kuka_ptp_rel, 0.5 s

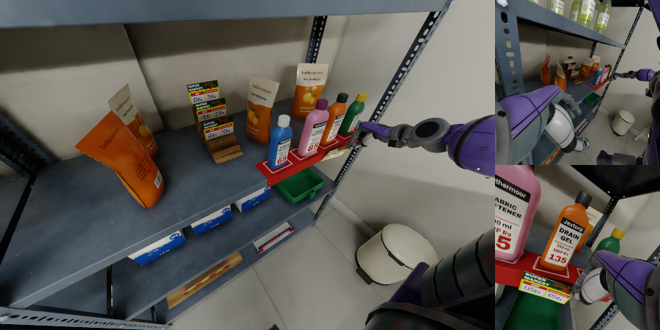R joints 110 113 -107 93 123 -12 -25, 376 -629 14, 37 2 -93, 87 -35 34, 0, tips 15 40 125, 17 51 126, 6 44 67, -10 42 60. L joints 96 118 -62 125 156 -74 -17, 241 280 214, -41 -58 -71, -82 58 0, 46, tips 15 -16 124, 23 -78 126, 6 -77 125, -10 -40 66. Torso joints 427. Base. Head -31 44. Camera 158 -43 389, 61 -37 -70, -52 -85 0

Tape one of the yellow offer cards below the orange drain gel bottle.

R: PTP_REL {A1 1.95, A2 -2.94, A3 -1.12, A4 -2.57, A5 0.72, A6 -0.14, A7 -0.79}
